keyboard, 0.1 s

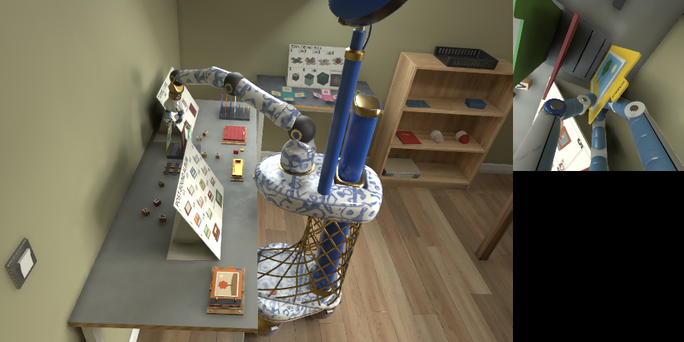R -368 910 1611, -20 98 0, -98 -20 0, 1, tips 0 -11 146, 5 4 146, -6 4 146. Base. Camera 1060, 4 59 81, 100 -7 0

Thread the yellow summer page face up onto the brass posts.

> d1 r7 s5 z11 thumb 0 3 -2 index -3 -2 -3 middle 3 -2 -3
